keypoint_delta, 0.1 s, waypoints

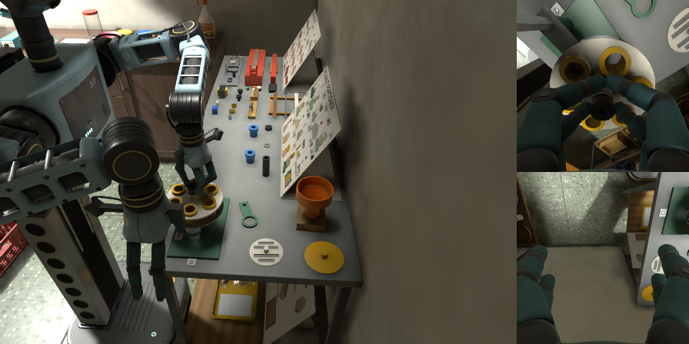R -162 484 359, 0 100 0, 6 0 100, 112, tips 19 -66 131, 19 66 131, -19 66 131, -19 -66 131. L -153 597 671, 0 100 1, 72 1 -69, 0, tips 19 10 127, 19 -5 125, -19 -20 131, -19 19 131. Base. Camera 1631, 0 64 77, 100 0 0

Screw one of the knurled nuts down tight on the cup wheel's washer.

R500500501501499499499500499t500500500i500500500m500500500r500500500 L505500490490499488512499509t500500500i500501499m500517494r500483494 B500499500
